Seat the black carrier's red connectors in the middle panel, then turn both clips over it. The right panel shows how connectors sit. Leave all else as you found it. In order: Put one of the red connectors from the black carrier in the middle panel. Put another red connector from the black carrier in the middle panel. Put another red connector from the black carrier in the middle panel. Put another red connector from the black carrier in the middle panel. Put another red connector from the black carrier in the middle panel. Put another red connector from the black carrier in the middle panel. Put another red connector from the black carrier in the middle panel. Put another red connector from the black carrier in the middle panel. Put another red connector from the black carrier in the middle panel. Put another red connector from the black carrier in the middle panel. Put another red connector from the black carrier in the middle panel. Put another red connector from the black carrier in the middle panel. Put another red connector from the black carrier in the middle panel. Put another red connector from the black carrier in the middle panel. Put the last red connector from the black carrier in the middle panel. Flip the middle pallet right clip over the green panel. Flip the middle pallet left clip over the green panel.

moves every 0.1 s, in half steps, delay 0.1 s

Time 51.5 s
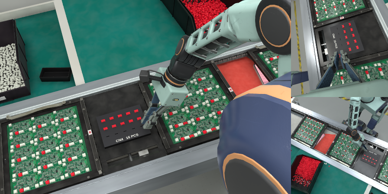C551 R496704391456589487471499596008e554577347

R603500524
R601500523498498504500
R604502523
R599502522497500501500
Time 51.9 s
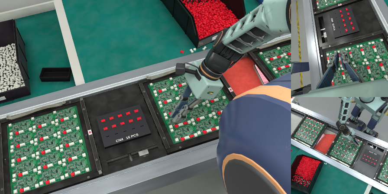C551 R519704395454587486470499595008e565576349

R589504521497500501500
R573508517499500502500
R553512511499500502500
R536516508
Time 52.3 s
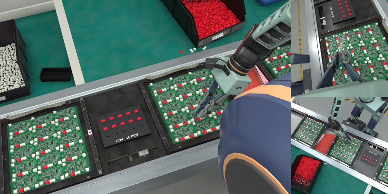C551 R535705399452587485470500595008e572578352

R519516506
R510514503
hold
hold
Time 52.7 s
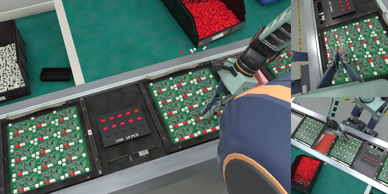C551 R538708399452587485470500595008e574580354

hold
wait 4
R499504502
R501508503
R501508503
